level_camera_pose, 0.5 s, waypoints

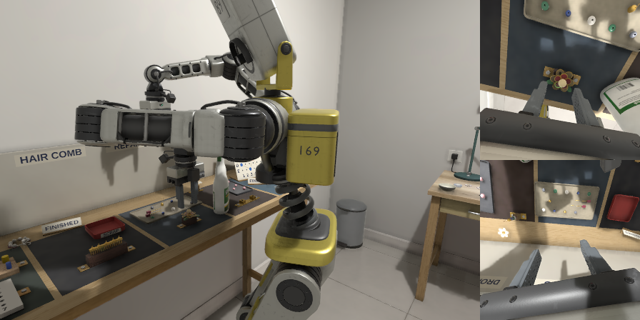R -300 154 1023, -3 100 1, -41 0 -91, 67. L -166 341 845, 0 100 0, 64 0 77, 44. Base. Camera 417, 0 24 97, 100 0 0
R425538506497600501459500409067 L458585461500600500564500577044 B500500500

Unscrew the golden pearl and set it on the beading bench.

R432557528495600502454499411067 L459587462500600500566500576044
